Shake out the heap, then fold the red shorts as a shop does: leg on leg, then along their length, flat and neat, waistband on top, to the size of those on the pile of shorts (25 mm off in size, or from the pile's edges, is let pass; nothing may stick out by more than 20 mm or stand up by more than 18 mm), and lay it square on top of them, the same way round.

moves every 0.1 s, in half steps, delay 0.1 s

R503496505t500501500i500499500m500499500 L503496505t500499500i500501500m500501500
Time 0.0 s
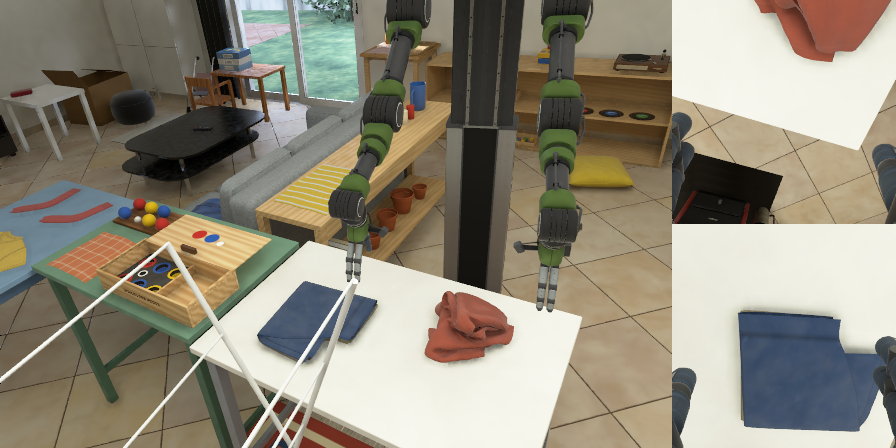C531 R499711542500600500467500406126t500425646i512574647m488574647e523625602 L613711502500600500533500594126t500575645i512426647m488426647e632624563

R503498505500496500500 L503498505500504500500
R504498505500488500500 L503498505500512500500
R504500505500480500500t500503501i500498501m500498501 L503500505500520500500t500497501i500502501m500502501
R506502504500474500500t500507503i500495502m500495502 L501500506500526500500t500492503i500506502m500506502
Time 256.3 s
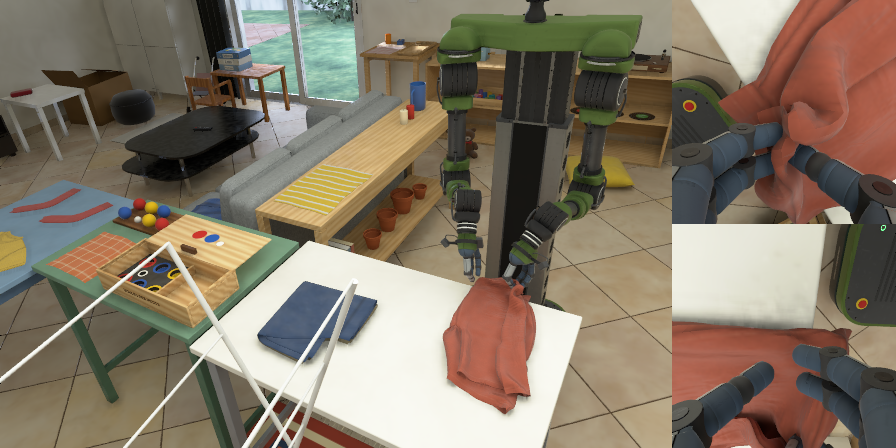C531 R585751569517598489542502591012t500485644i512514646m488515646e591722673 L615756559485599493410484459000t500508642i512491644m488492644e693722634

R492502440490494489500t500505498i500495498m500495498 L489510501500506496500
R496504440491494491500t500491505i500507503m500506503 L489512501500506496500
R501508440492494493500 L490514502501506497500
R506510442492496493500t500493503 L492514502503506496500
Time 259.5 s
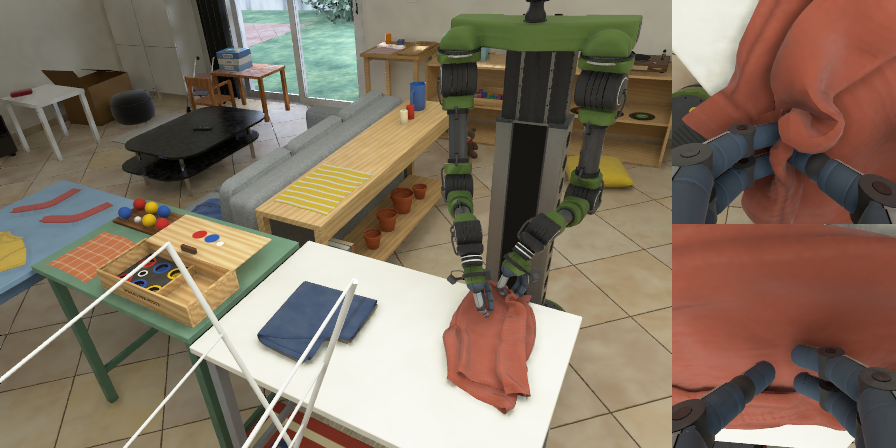C531 R588760539529594482536507593012t500485645i512514646m488514646e589717651 L611763556490599496407489465000t500508642i512491644m488492644e689723629

L501506502
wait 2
R501502497 L500506500
R502506495499502498500
R505510491
R507512490 L501506502
R507514492
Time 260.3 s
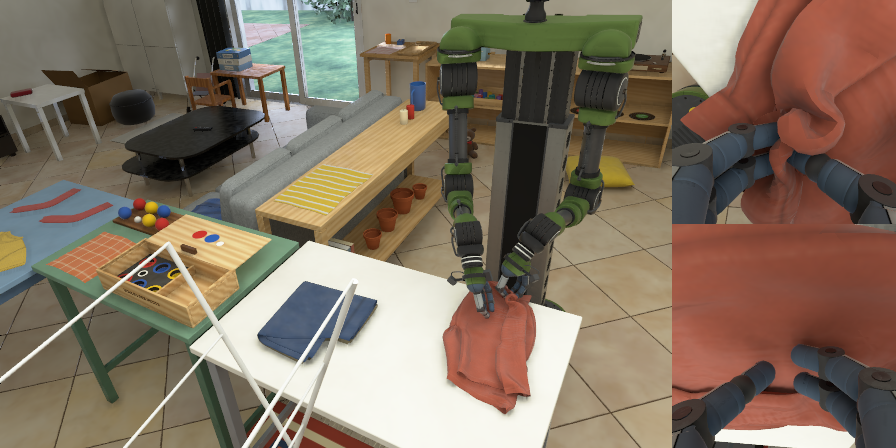C531 R589760538529594481536507593012t500485645i512514646m488514646e589716650 L611764556490599496407489465000t500508642i512491644m488492644e689723629

R506512493
hold
hold
hold
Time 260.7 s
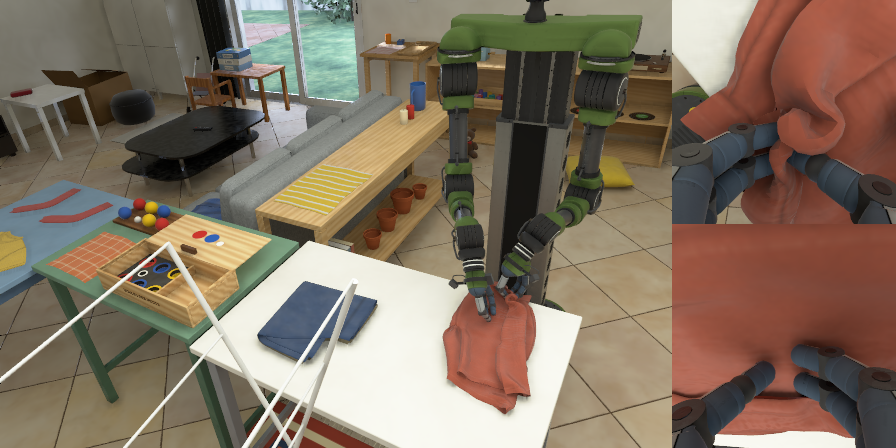C531 R589762536529594481536507593012t500485645i512514646m488514646e589716649 L611764556490599496407489465000t500508642i512491644m488492644e689723629

L501508502
hold
L501506502
hold
R500502500501500502500
L501508502
R503504501501498502500
L501506502
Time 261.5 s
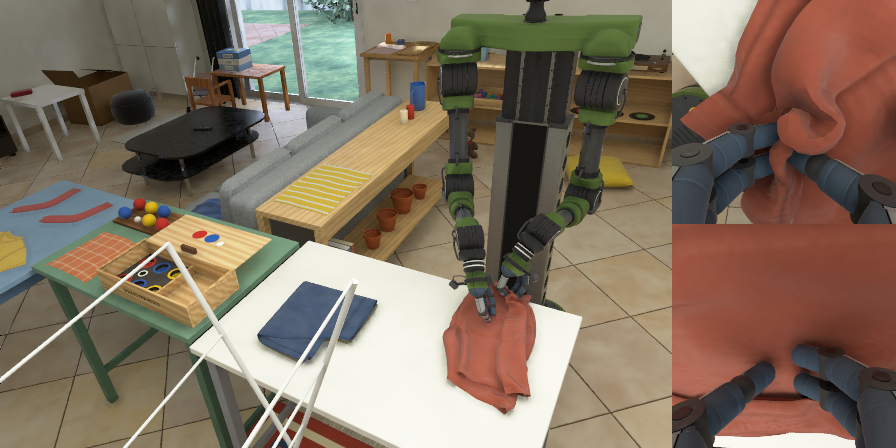C531 R589763536529594481536507593012t500485645i512514646m488514646e589716649 L611764556490599496407489465000t500508642i512491644m488492644e689723629

R501504502
R500504500i500501501
R497502499 L500508500
R496502497499502498500
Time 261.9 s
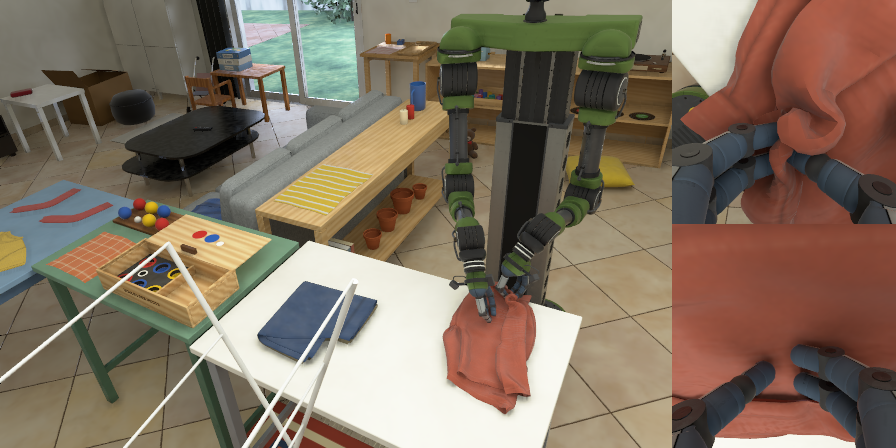C531 R589763536529594482536507593012t500485645i512514646m488514646e589716648 L611764556490599496407489465000t500508642i512491644m488492644e689723629

R494502496
R490502493
R488502493
R488502493 L501506502
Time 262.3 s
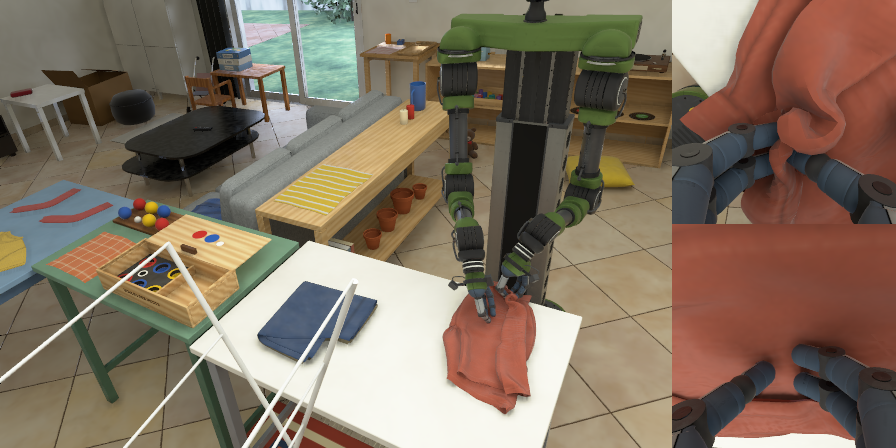C531 R588763535529594481536507593012t500485645i512514647m488514646e588715648 L611764556490599496407489465000t500508642i512491644m488492644e689723629

R487502491
R485502492
R485502492501500502500
R485502492i500499500
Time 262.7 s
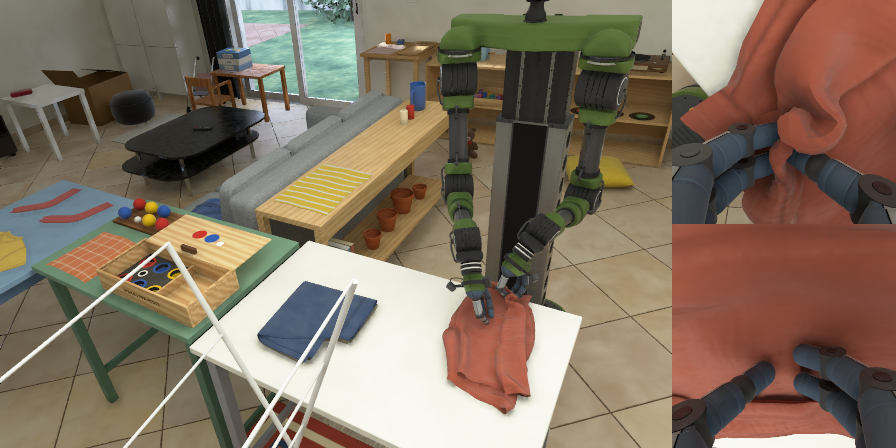C531 R587763534529594482536507593013t500485645i512515647m488514646e588715646 L611764556490599496407489465000t500508642i512491644m488492644e689723629

R485502492
R485502492i500498500
R485502492i500497500 L501506502
R486502493498498501500i500496499 L501506502
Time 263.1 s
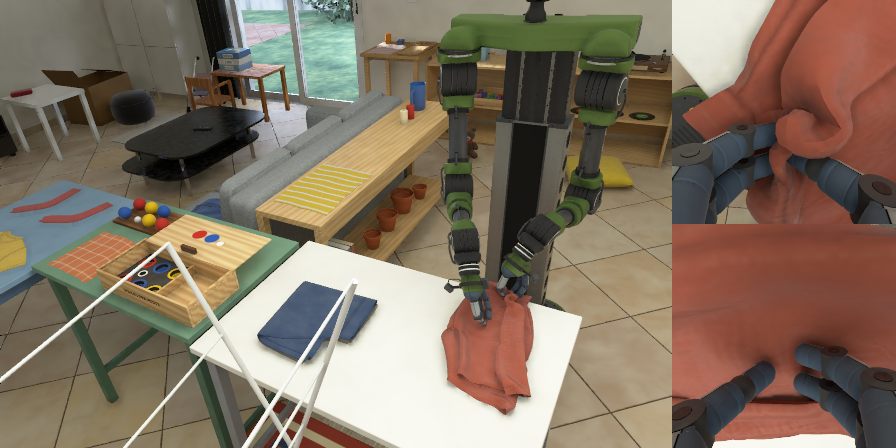C531 R585763533529594482537506593013t500485645i512517648m488514646e587714645 L611764556490599496407489465000t500508642i512491644m488492644e689723629

R489502494 L501508502
R489502496i500495498
R492502497i500495499
R495502498i500496499
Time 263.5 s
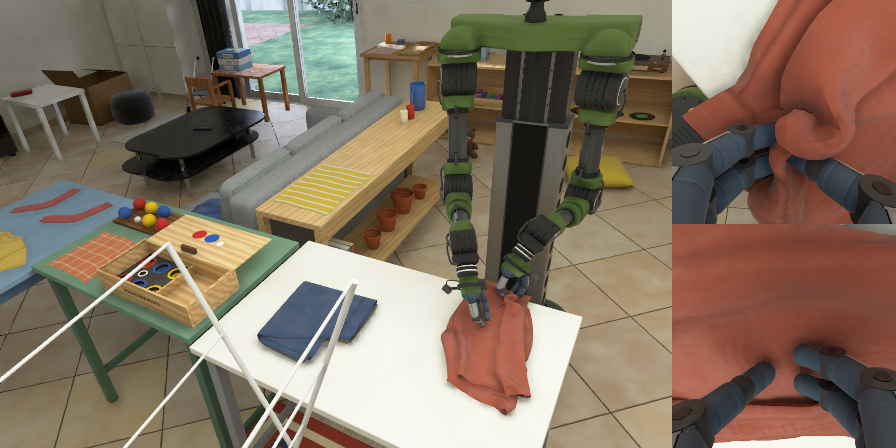C531 R583763532529594482536507593012t500485645i512515647m488514646e586713643 L610764556490599496407489465000t500508642i512491644m488492644e689723629

Ri500496499
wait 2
L501500502t500483491i500513494m500512494
Ri500498500 L504500503501498497500t500500499i500498500m500497500
L506500504t500520504i500481503m500480503
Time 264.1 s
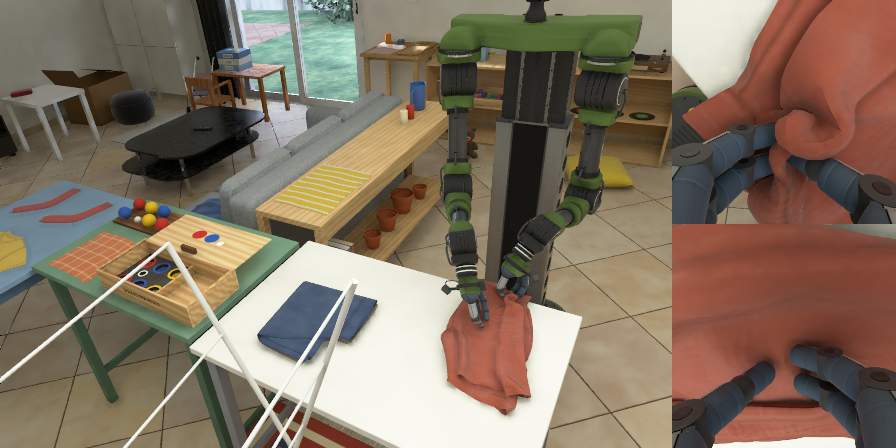C531 R583763531529594482536507593011t500485645i512513646m488514646e586713643 L611764556490599496407489465000t500508642i512491644m488492644e689723629

Ri500499500 L509500505t500527504i500475503m500475503
L512498507t500528503i500474502m500475502
L518500509t500521501i500478501m500479501
L520502510t500511500i500481501m500485500
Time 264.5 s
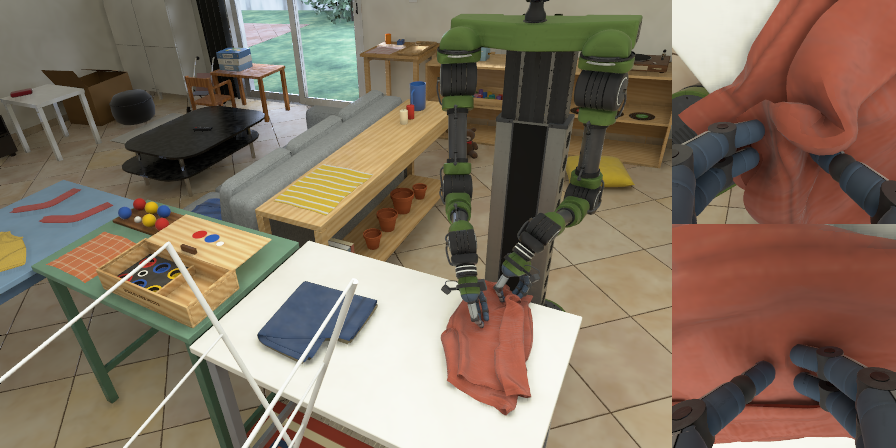C531 R583763531529594482536507593012t500485645i512513647m488514646e586713643 L611763556491599496407490464041t500532645i512475645m488471646e689723629

L520502510t500499500i500484501m500498500
L518502509t500491499i500502501m500507500
L517498508t500480497i500515499m500518498
Ri500500499 L514494507t500472492i500527495m500524495
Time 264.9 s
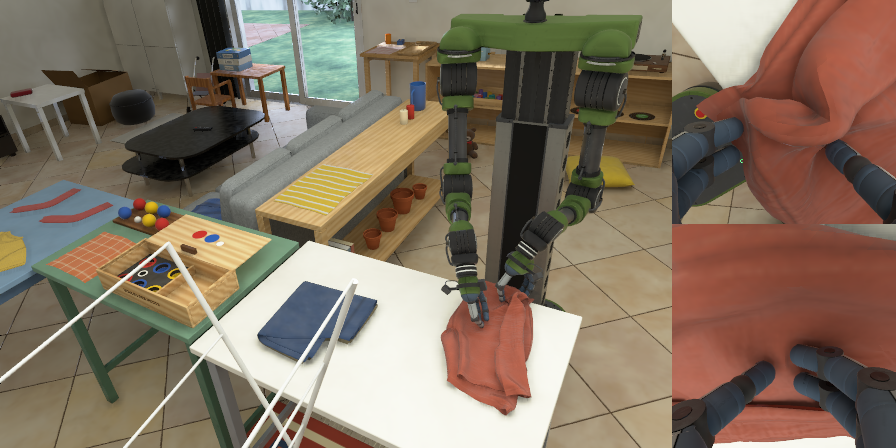C531 R583763531529594482536507593012t500485645i512513646m488514646e586713643 L614763558491600497407491464054t500535645i512465646m488464647e691723631

R498502501 L511490506t500475492i500525494m500522495
Ri500501500 L510490507t500487496i500516496m500513497
L509488505t500499502i500506501m500504501
Ri500500501 Lt500505505i500500503m500499503
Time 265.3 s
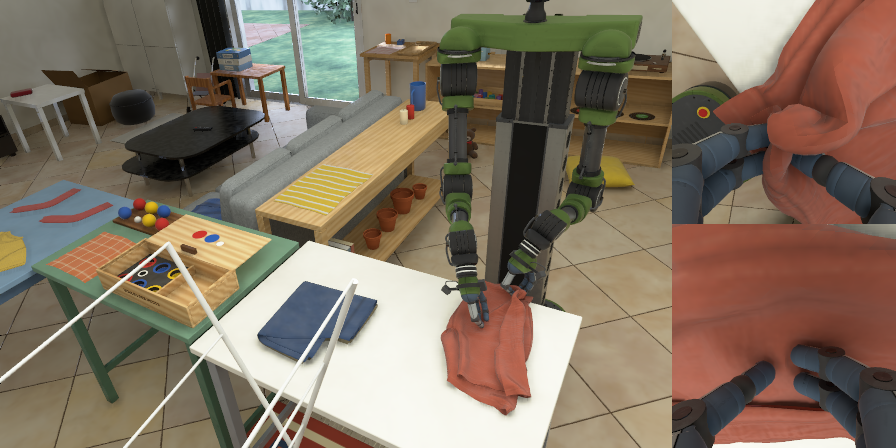C531 R583763531529594482536507593012t500485645i512514646m488514646e586713643 L616762558491600497407490464005t500511639i512490641m488487642e692723633

Lt500505504i500498503m500497503
Li500499502
Lt500502501
Ri500500501 Lt500502501i500500501
Lm500499501
Lt500502501i500499501
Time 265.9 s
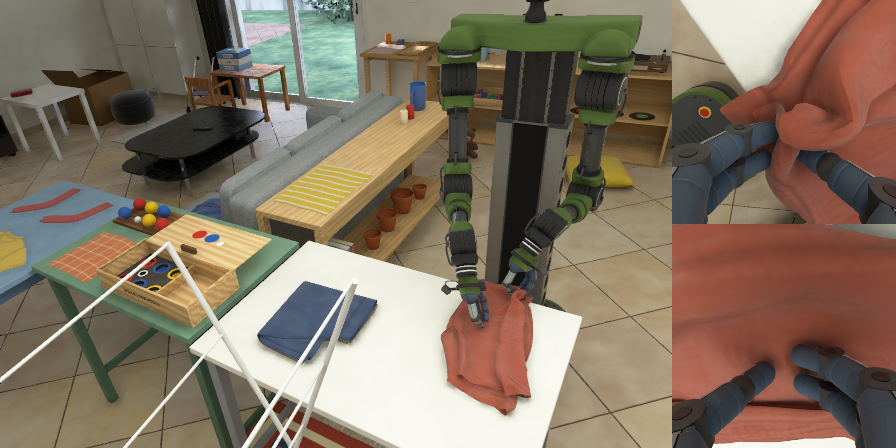C531 R583763531529594482536507593012t500485645i512514647m488514646e586713643 L617761559491600497407490464015t500518644i512488646m488483646e692723633

Lt500502501
L504488503497500504500
Ri500501500 L507476506497498508500
L514464507494498511500
R501500502 L518458509492496517500
L522466510490494520500
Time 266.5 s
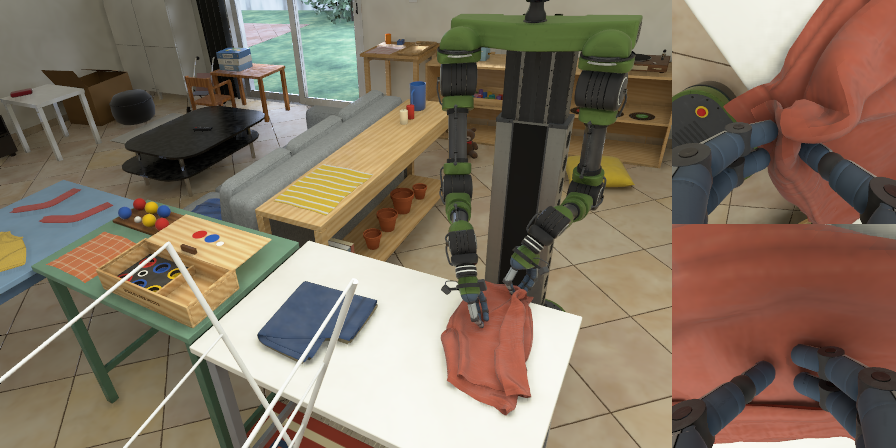C531 R583763531529594482536507593012t500485645i512514646m488514646e586713643 L618758559487599495408486464017t500519645i512487647m488483646e694722636

L524478513489490523500i500496500m500499500
R501502502 L527490516488488526500t500509500i500486500m500490500
L528496518486486526500t500516500i500480500m500483500
L531500519486484526500i500483500
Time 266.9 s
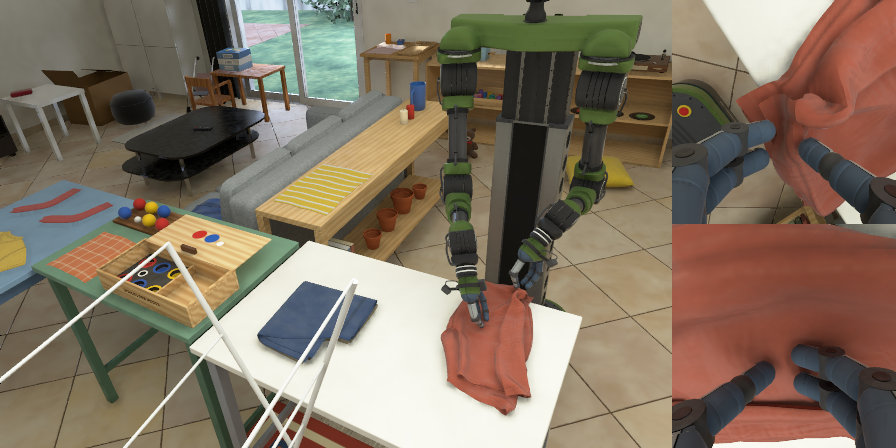C531 R583763531529594482536507593012t500485645i512514646m488514646e586713643 L621755560477597489411475461022t500521645i512483647m488481646e698721643

Ri500501501 L532500521484484527500t500508500m500491500
L530500521485484529500
L530502521484484527500
L528504522486484526500
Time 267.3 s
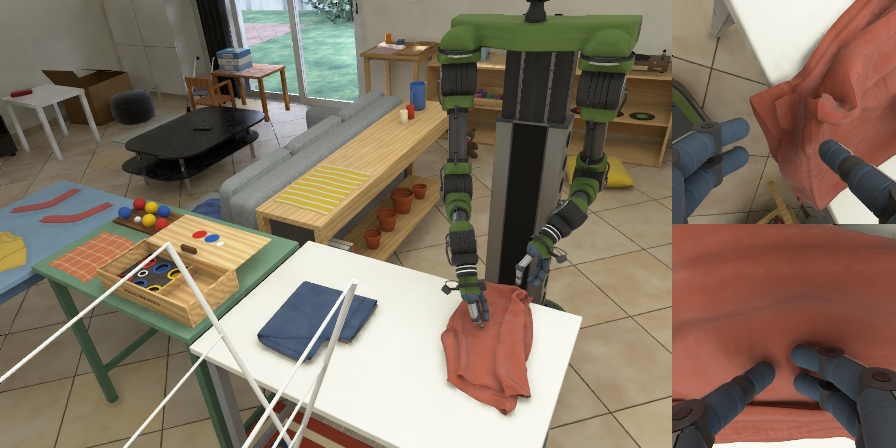C531 R583763531529594482536507593012t500485645i512514646m488514646e586713643 L626755563463590479421457457051t500534645i512466647m488467646e705715658

L525510521485484525500
L521516521486484522500
L520522519485484520500
L517524518488486517500
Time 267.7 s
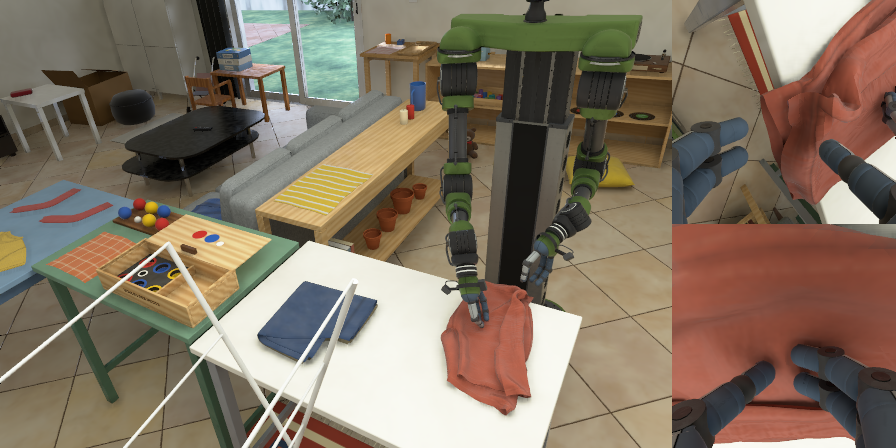C531 R583763531529594482536507593012t500485645i512514646m488514646e586713643 L629756566453583469431444454051t500535645i512466647m488466646e709710668

L517524517489488514500
L512518512
L508512507496494506500
Ri500502501
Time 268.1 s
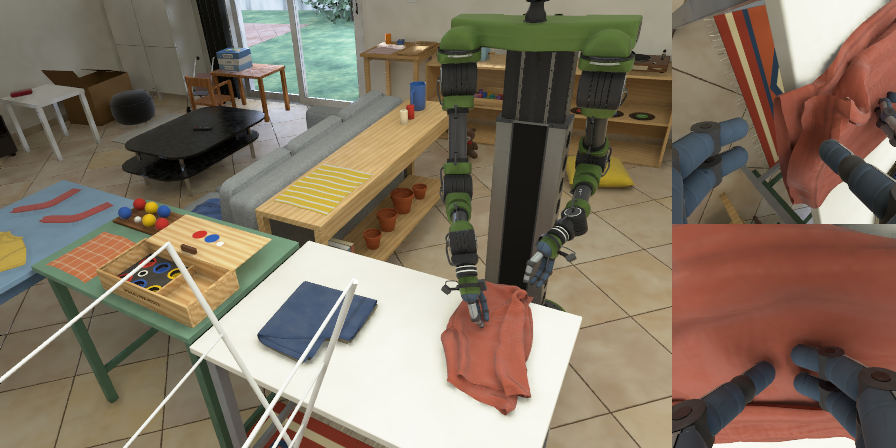C531 R583763531529594482536507593012t500485645i512514646m488514646e586713643 L631759568450578462438437454051t500535645i512466647m488466646e711707671

hold
hold
hold
L501500502498500501500
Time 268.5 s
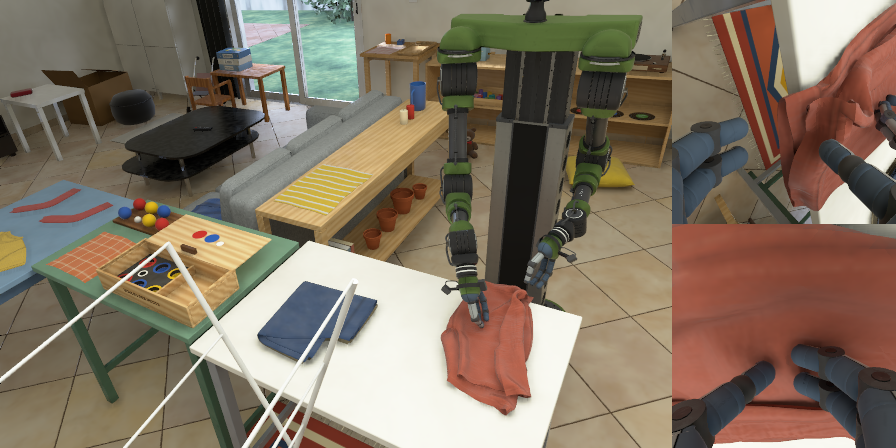C531 R583763531529594482536507593012t500485645i512514647m488514646e586713643 L631760568449577461439436453051t500535645i512466647m488466646e712707671

L501502502495500504500
L501504502494500507500
L501506502493500508500
L501506502493500508500
